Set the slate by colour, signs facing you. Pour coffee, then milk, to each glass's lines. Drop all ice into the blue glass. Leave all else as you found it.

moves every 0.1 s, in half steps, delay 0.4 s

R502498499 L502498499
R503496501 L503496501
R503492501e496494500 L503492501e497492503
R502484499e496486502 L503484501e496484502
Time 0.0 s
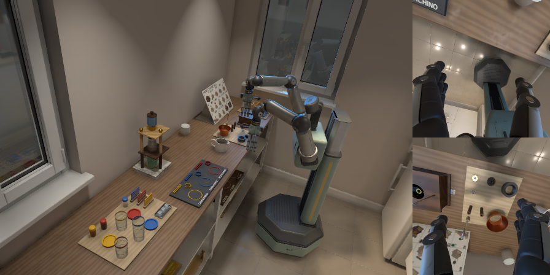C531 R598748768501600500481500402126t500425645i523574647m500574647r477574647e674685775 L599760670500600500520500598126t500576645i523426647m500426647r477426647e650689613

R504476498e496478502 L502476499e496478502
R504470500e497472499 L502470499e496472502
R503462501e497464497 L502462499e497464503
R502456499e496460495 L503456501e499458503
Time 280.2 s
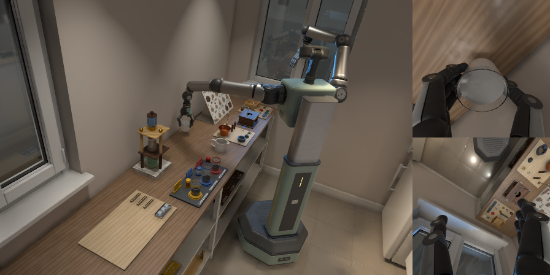C531 R698663811500600499402500481126t500425645i523574647m500574647r477574647e736599744 L484781755501600494401500484065t500543645i523468646m500460647r477468646e534680711

hold
hold
hold
hold
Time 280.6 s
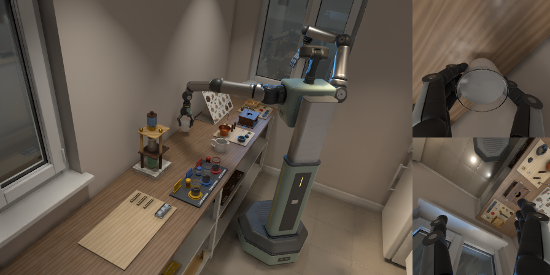C531 R698663810500600499402500481126t500425645i523574647m500574647r477574647e736599744 L484781755501600494401500484065t500543645i523468646m500460647r477468646e534680711

hold
hold
hold
hold
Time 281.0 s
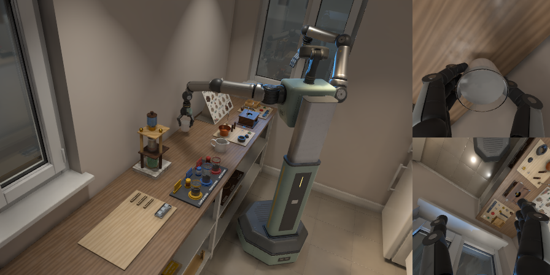C531 R698663811500600499402500481126t500425645i523574647m500574647r477574647e736599744 L484781755501600494401500484065t500543645i523468646m500460647r477468646e534680711

hold
L509488501
L518480501
L531470507
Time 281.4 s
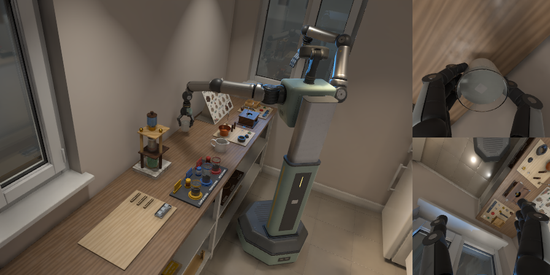C531 R698663811500600499402500481126t500425645i523574647m500574647r477574647e736599744 L484781755501600494401500484065t500543645i523468646m500460647r477468646e534680711

L541460509
L554448517
L563440517
L569438521
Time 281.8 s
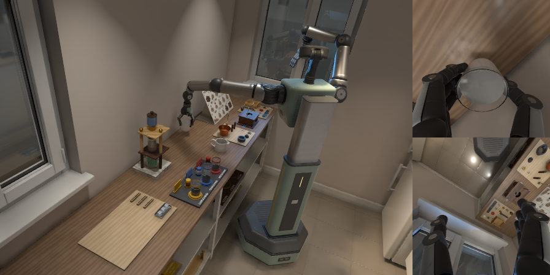C531 R698663811501600499402500481126t500425645i523574647m500574647r477574647e736599744 L486779756500600494401500485065t500543645i523468646m500460647r477468646e533678708

L570440523
L571442525e503468503
L573444524e505464507
L575446526e507464512
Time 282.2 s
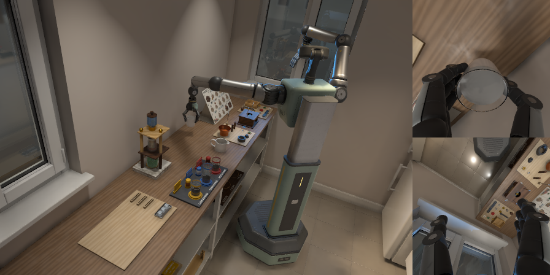C531 R698663810500600499402500481126t500425645i523574647m500574647r477574647e736599744 L496770759500600495401499484065t500543645i523468646m500460647r477468646e531673703

L576450523499500498500e508468514
L576452523e510468520
L575456526e512470523
L566464523e512476523
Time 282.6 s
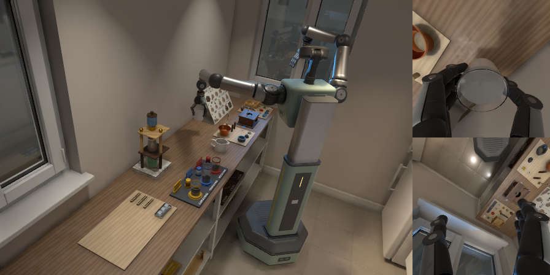C531 R698663811501600499402500481126t500425645i523574647m500574647r477574647e735600744 L512757766500600495401499485065t500543645i523468646m500460647r477468646e531665701

L554472517e511480521
L539480510e510482520
L524486505e509484516
L513490501e506488509
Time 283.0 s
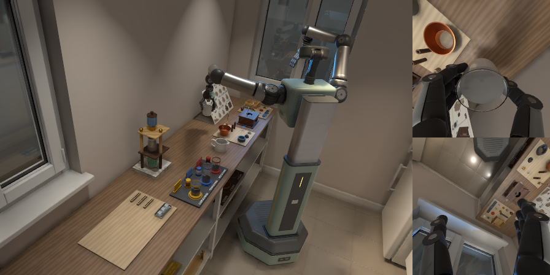C531 R698663810500600499402500481126t500425645i523574647m500574647r477574647e735599744 L528748771500600494401499485065t500543645i523468646m500460647r477468646e533659705

hold
hold
hold
hold
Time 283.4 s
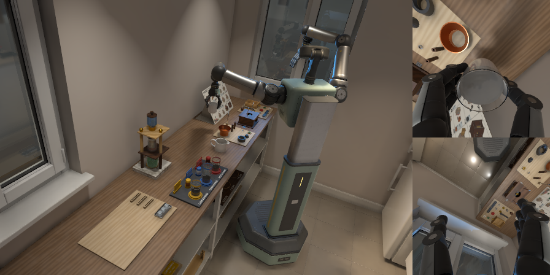C531 R698663811500600499402500481126t500425645i523574647m500574647r477574647e735599744 L535745774501600494401500485065t500543645i523468646m500460647r477468646e534656707

hold
hold
B500500502
B499500508
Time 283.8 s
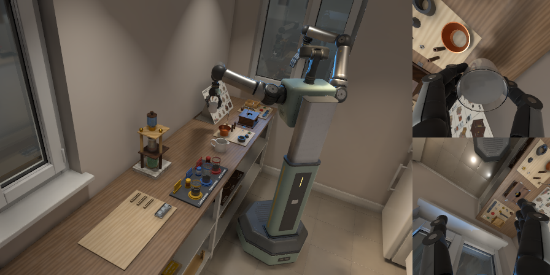C531 R698663810500600499402500481126t500425645i523574647m500574647r477574647e736599744 L535745774501600494401500485065t500543645i523468646m500460647r477468646e534656707

B498501517
B498501527
B497501537
B496501546
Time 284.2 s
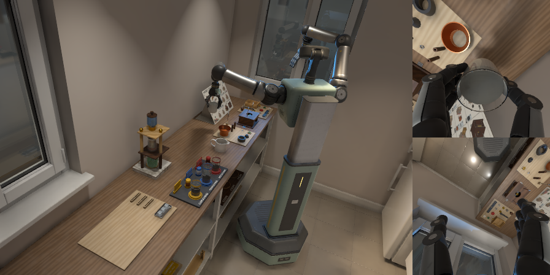C531 R697663811500600499402500480126t500425645i523574647m500574647r477574647e735599745 L535745773501600494401500484065t500543645i523468646m500460647r477468646e534656705

B495502553
B495502560
B495502566
B494502573
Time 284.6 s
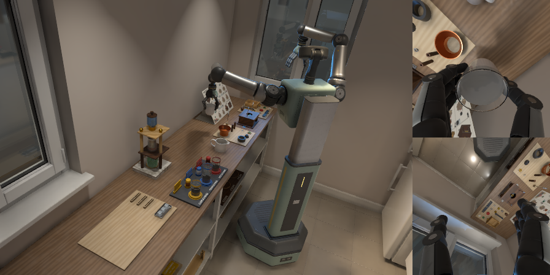C531 R687663811500600499404500473126t500425645i523574647m500574647r477574647e730599748 L528745762501600494403500477065t500543645i523468646m500460647r477468646e532656694

B493503577
B493503580
B494502580
B493502581
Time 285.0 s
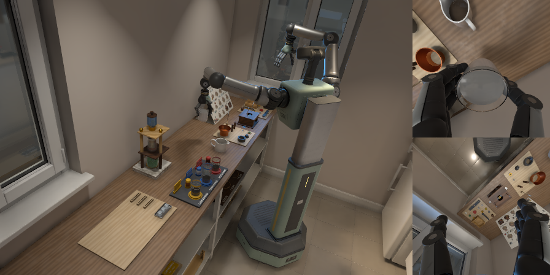C531 R658663808501600499411500454126t500425645i523574647m500574647r477574647e711599755 L512745727502600495409500458065t500543645i523468646m500460647r477468646e530656658

B493503580
B493503579
B494502576
B494502572
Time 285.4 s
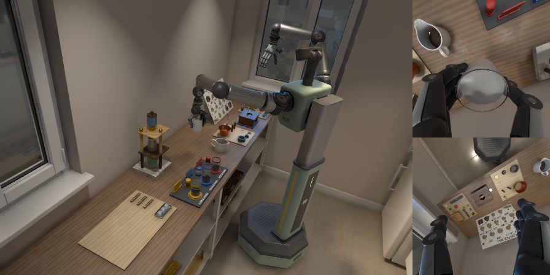C531 R630663798501600499423500436126t500425645i523574647m500574647r477574647e695599758 L504745688504600495420500440065t500543645i523468646m500460647r477468646e535656629

B494502566
B495502560
B496502552
B496501545
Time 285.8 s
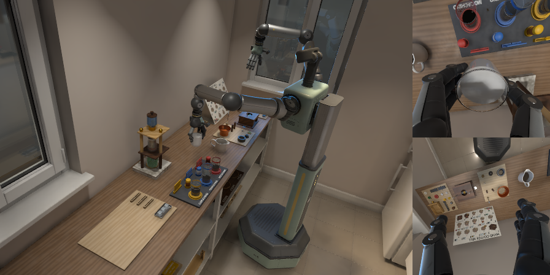C531 R601663781501600500440500420126t500425645i523574647m500574647r477574647e674599757 L505745645504600496437500423065t500543645i523468646m500460647r477468646e549656594

B497501535
B498501527
B499501517
B499500508
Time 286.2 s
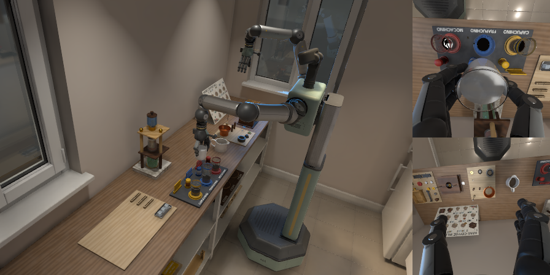C531 R583663763501600500456500410126t500425645i523574647m500574647r477574647e658599752 L513745611505600497452500412065t500543645i523468646m500460647r477468646e566656570

hold
hold
hold
hold
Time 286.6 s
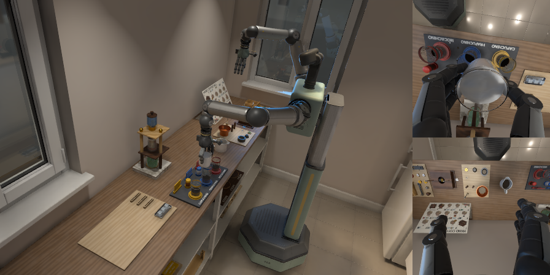C531 R575663754501600500464500407126t500425645i523574647m500574647r477574647e651599750 L518745597505600498460500408065t500543645i523468646m500460647r477468646e575656560

hold
L504494505
L506492515501504502500
L510490530502508504500
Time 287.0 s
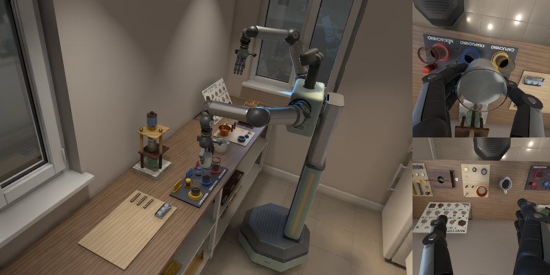C531 R575663754501600500464500407126t500425645i523574647m500574647r477574647e651599750 L519745596505600498460500408065t500543645i523468646m500460647r477468646e575656559

L516490543502510506500
L519492562503512507500
L522496575506516509500
L524504585506520510500
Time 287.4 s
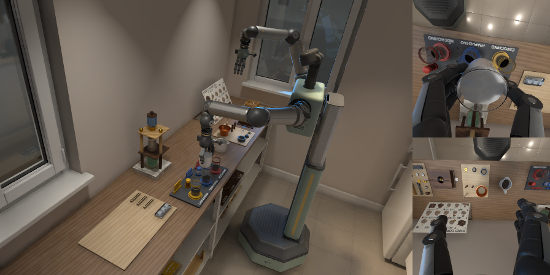C531 R575663753501600500464500407126t500425645i523574647m500574647r477574647e651599750 L519744598504600498458500409065t500543645i523468646m500460647r477468646e575656560

L525510589506522510500e485496521
L525514589508522510500e483496526
L526520591508520510500e480500530
L525526587510520509500e478508531
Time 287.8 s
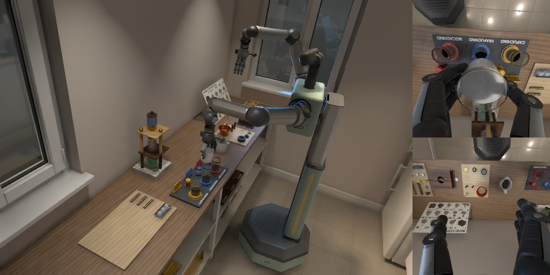C531 R575663753501600500464500407126t500425645i523574647m500574647r477574647e651599750 L522744610500600500451500413065t500543645i523468646m500460647r477468646e574656561

L522526580510518509500e478512531
L520526565507516508500e480512530
L516522550505512507500e484512524
L511512532504508505500e490506517
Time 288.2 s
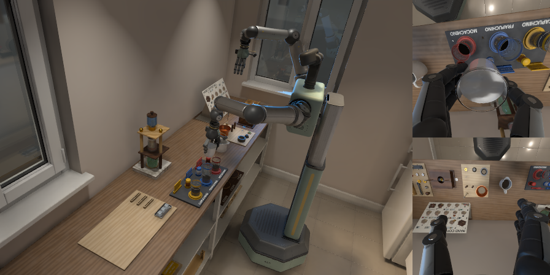C531 R575663753501600500464500407126t500425645i523574647m500574647r477574647e651599749 L527749632492599507436500423065t500543645i523468646m500460647r477468646e569656567

L507506517503504501500
L505500507
hold
hold
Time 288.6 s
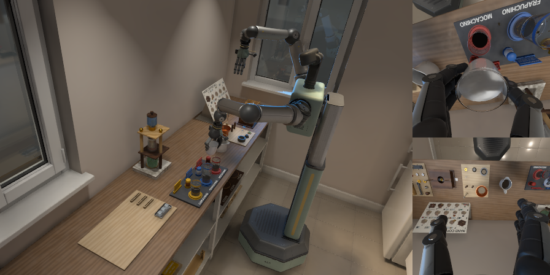C531 R575663753501600500464500407126t500425645i523574647m500574647r477574647e651599750 L530755645488598512428500431065t500543645i523468646m500460647r477468646e566658572

hold
hold
hold
hold
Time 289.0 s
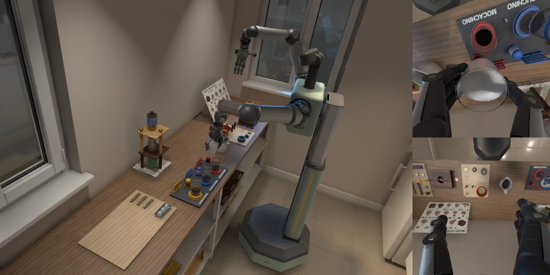C531 R575663753501600500464500407126t500425645i523574647m500574647r477574647e651599750 L531756646488598513427500431065t500543645i523468646m500460647r477468646e566658573

hold
hold
hold
hold
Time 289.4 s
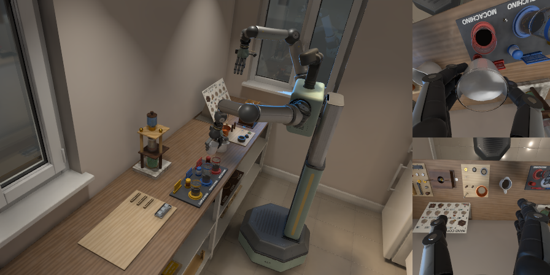C531 R575663753501600500464500407126t500425645i523574647m500574647r477574647e651599750 L531756646488598513427500431065t500543645i523468646m500460647r477468646e566658573

hold
hold
hold
hold
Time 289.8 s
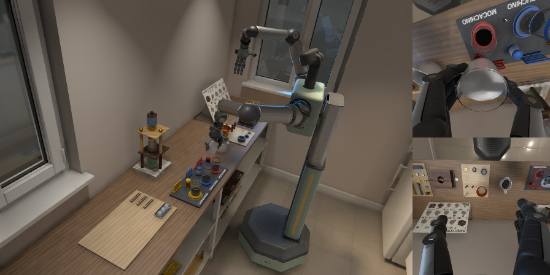C531 R575663753501600500464500407126t500425645i523574647m500574647r477574647e651599750 L531756646488598513427500431065t500543645i523468646m500460647r477468646e566658573

L504508500505500507500
L504520498512500513500
L504528498518502517500
L502526499522502521500
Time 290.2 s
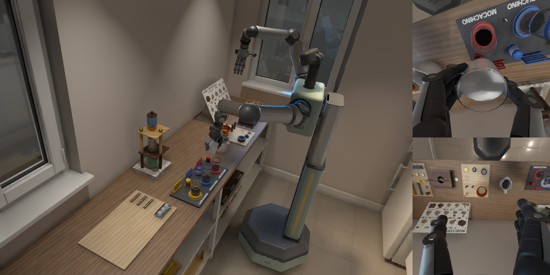C531 R575663753501600500464500407126t500425645i523574647m500574647r477574647e651599750 L531756646488598513427500431065t500543645i523468646m500460647r477468646e566658573

L504518500520500518500
L504510500514500514500
L503504501508500510500
L503500501507500506500
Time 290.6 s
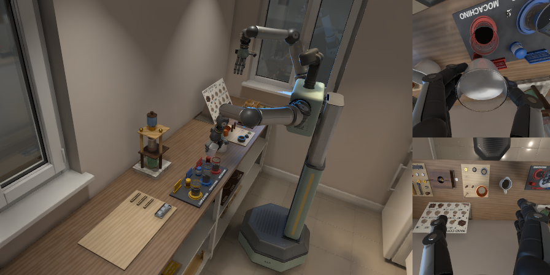C531 R575663754501600500464500407126t500425645i523574647m500574647r477574647e651599750 L530761646479595523427500432065t500543645i523468646m500460647r477468646e570665564

L503498503506500504500
L503498501504500505500
L504498500504500505500
L504500500504500505500
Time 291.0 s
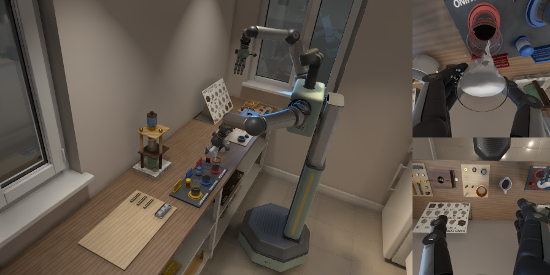C531 R575663753501600500464500407126t500425645i523574647m500574647r477574647e651599750 L530764646471590531427500432065t500543645i523468646m500460647r477468646e573668559

L503500501507500506500
L503498501507500506500
L504496500504500505500
L504498500504500505500
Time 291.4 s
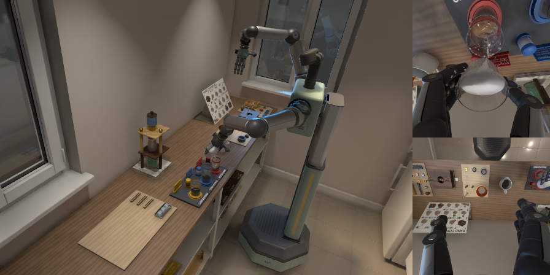C531 R575663753501600500464500407126t500425645i523574647m500574647r477574647e651599750 L530764647468588534427500432065t500543645i523468646m500460647r477468646e575670556

L504498500507500506500
Re495502498 L504498500507500506500e512518487
L502498499504500505500
L502498499504500505500
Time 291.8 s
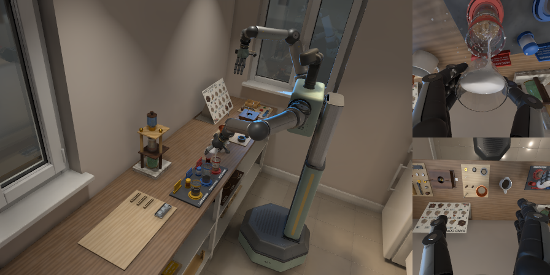C531 R575663753501600500464500407126t500425645i523574647m500574647r477574647e651599750 L530765647464585538427500432065t500543645i523468646m500460647r477468646e578672553

L503498501507500506500
L504498500507500506500
L504496500505500507500
L504496500505500507500
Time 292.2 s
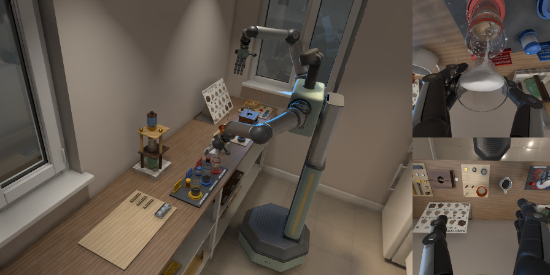C531 R575663753501600500464500407126t500425645i523574647m500574647r477574647e651599749 L530765646461582541427500432065t500543645i523468646m500460647r477468646e580674551

L504498500506500504500
L504498500506500504500
L503496501505500507500
L504496500505500507500
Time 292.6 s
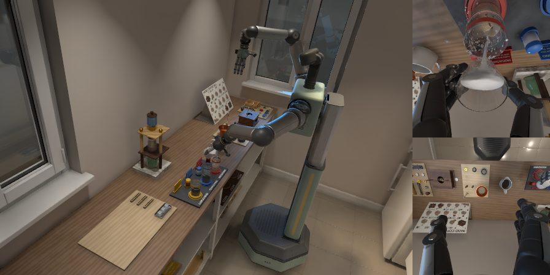C531 R575663753501600500464500407126t500425645i523574647m500574647r477574647e651599749 L530765647458579544427500432065t500543645i523468646m500460647r477468646e582676549

L504498498506500504500
L504498498506500504500
L503496501504500505500
L503496501504500505500
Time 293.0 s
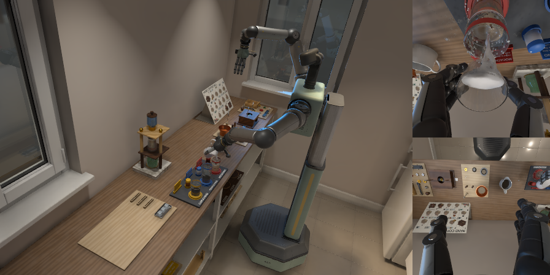C531 R575663753501600500464500407126t500425645i523574647m500574647r477574647e651599749 L530766647455576547427500431065t500543645i523468646m500460647r477468646e584677547

hold
L504496500497500499500
L503494503490500491500
L502492506482500483500
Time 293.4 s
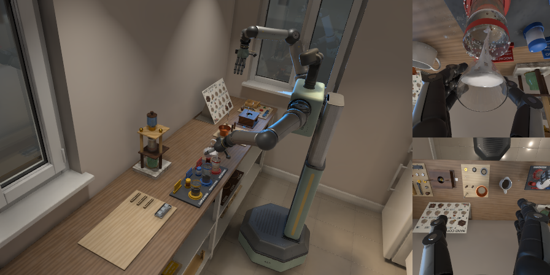C531 R575663753501600500464500407126t500425645i523574647m500574647r477574647e651599749 L530766646452572550427500431065t500543645i523468646m500460647r477468646e587678545

L500490504479500480500
L499488503476500479500
L502490499482500483500
L502490499491500493500
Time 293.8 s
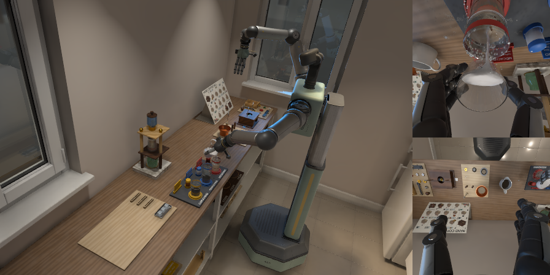C531 R575663753501600500464500407126t500425645i523574647m500574647r477574647e651599749 L530766646454574549427500432065t500543645i523468646m500460647r477468646e585678546

L504494498495500498500
hold
hold
hold
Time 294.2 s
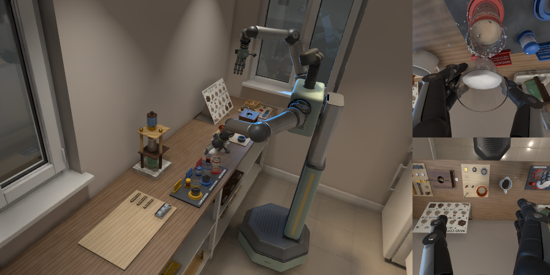C531 R575663754501600500464500407126t500425645i523574647m500574647r477574647e651599749 L530765647466587536427500432065t500543645i523468646m500460647r477468646e577673554

hold
hold
hold
L504498500
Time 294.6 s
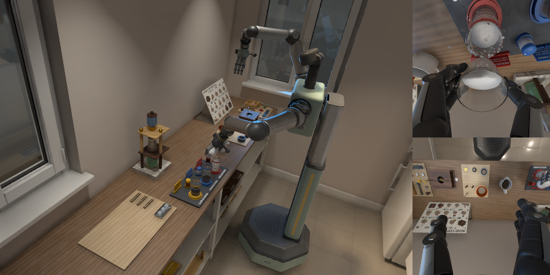C531 R575663753501600500464500407126t500425645i523574647m500574647r477574647e651599749 L530764646467587535427500432065t500543645i523468646m500460647r477468646e576672555

hold
hold
hold
hold
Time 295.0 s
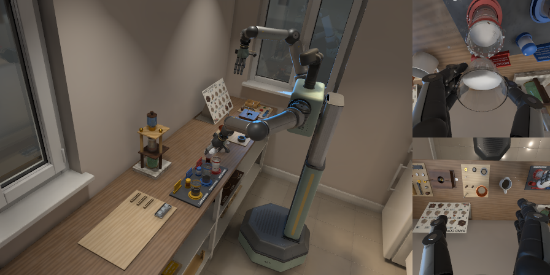C531 R575663753501600500464500407126t500425645i523574647m500574647r477574647e651599749 L530765646467587535427500432065t500543645i523468646m500460647r477468646e576672555

hold
hold
hold
hold
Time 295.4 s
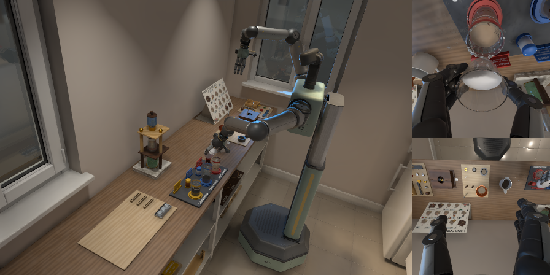C531 R575663753501600500464500407126t500425645i523574647m500574647r477574647e651599749 L530765646467587535427500432065t500543645i523468646m500460647r477468646e576672555

hold
hold
L503496501
hold
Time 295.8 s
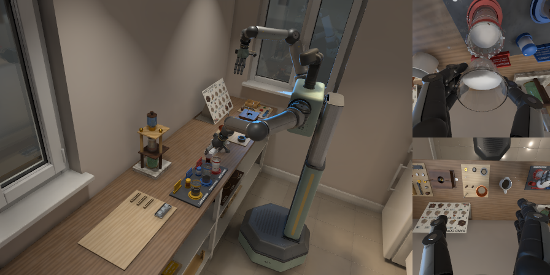C531 R575663753501600500464500407126t500425645i523574647m500574647r477574647e651599749 L530765646467587535427500432065t500543645i523468646m500460647r477468646e576672555

hold
hold
hold
hold
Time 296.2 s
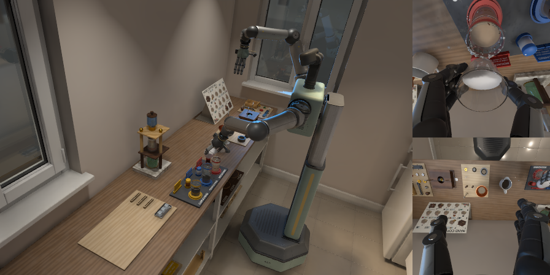C531 R575663753501600500464500407126t500425645i523574647m500574647r477574647e651599749 L530765646467587535427500432065t500543645i523468646m500460647r477468646e576672555

hold
hold
hold
hold
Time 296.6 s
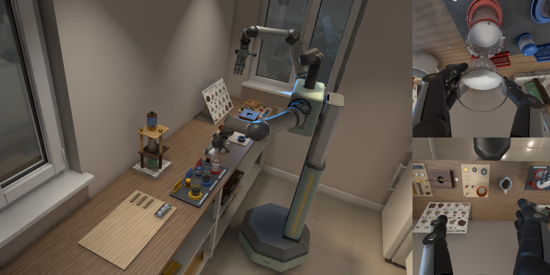C531 R575663753501600500464500407126t500425645i523574647m500574647r477574647e651599749 L530765646467587535427500432065t500543645i523468646m500460647r477468646e576672555

hold
hold
hold
hold
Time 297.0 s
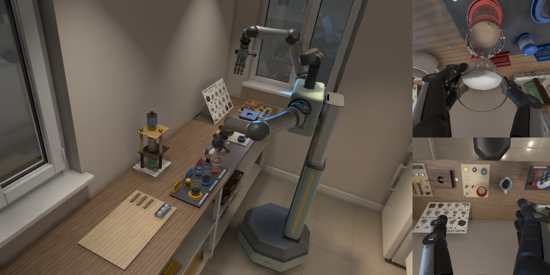C531 R575663753501600500464500407126t500425645i523574647m500574647r477574647e651599749 L530765646467587535427500432065t500543645i523468646m500460647r477468646e576672555

hold
hold
hold
hold
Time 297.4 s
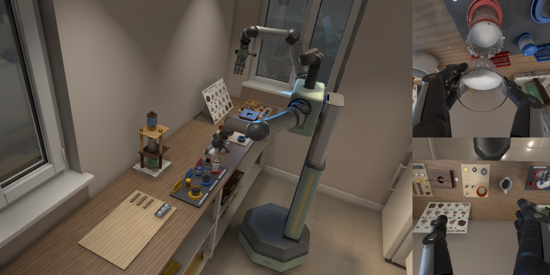C531 R575663753501600500464500407126t500425645i523574647m500574647r477574647e651599749 L530765646467587535427500432065t500543645i523468646m500460647r477468646e576672555

hold
hold
hold
hold
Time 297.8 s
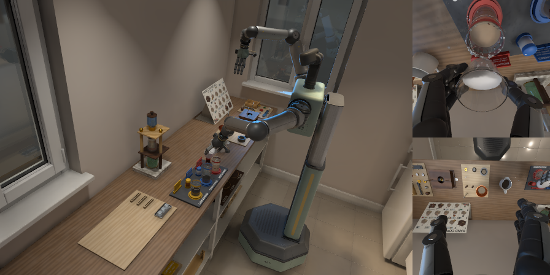C531 R575663753501600500464500407126t500425645i523574647m500574647r477574647e651599749 L530765646467587535427500432065t500543645i523468646m500460647r477468646e576672555

hold
hold
hold
hold
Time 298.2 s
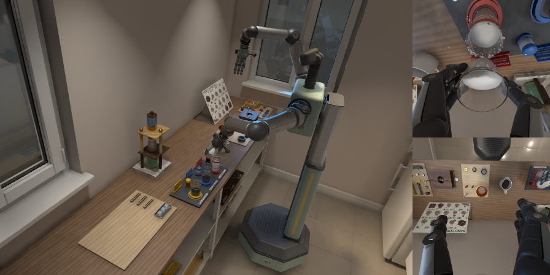C531 R575663753501600500464500407126t500425645i523574647m500574647r477574647e651599749 L530765646467587535427500432065t500543645i523468646m500460647r477468646e576672555

hold
hold
hold
hold
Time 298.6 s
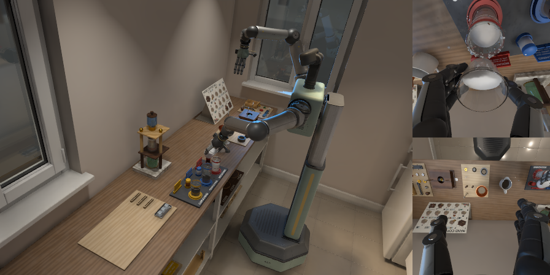C531 R575663753501600500464500407126t500425645i523574647m500574647r477574647e651599749 L530765646467587535427500432065t500543645i523468646m500460647r477468646e576672555

hold
hold
hold
hold
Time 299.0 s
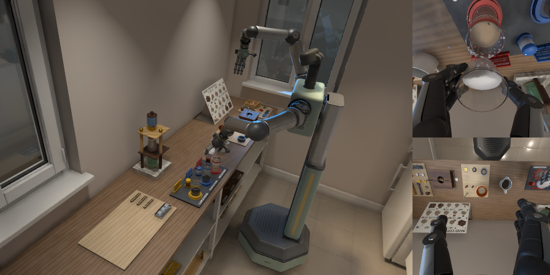C531 R575663753501600500464500407126t500425645i523574647m500574647r477574647e651599749 L530765646467587535427500432065t500543645i523468646m500460647r477468646e576672555

hold
L502490499
L500484494
L496474484
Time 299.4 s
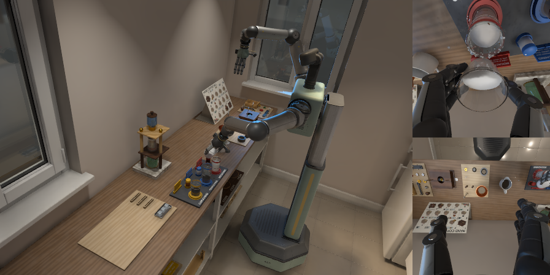C531 R575663753501600500464500407126t500425645i523574647m500574647r477574647e651599749 L530765646467587535427500432065t500543645i523468646m500460647r477468646e576672555

L490466476
L483460464
L477462449
L471466439502500499500
